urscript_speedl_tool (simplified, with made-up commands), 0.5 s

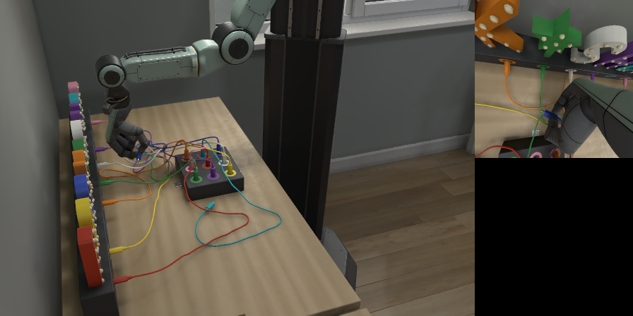R -281 724 1167, 65 76 -7, -72 64 28, 0, tips 23 42 128, 25 67 131, 8 54 76, -14 51 67. Base. Camera 840, 0 53 85, 100 1 0

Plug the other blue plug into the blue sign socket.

speedl(in_tool([0.100, -0.031, 0.022, -0.15, 0.48, 0.46]), a=5)
rq_move(254)
set_thumb([-0.002, -0.015, 0.008])
set_index([-0.003, 0.013, 0.009])
set_middle([0.000, 0.000, 0.000])
set_ring([0.000, 0.000, 0.000])
set_base([0.000, 0.000, 0.000])
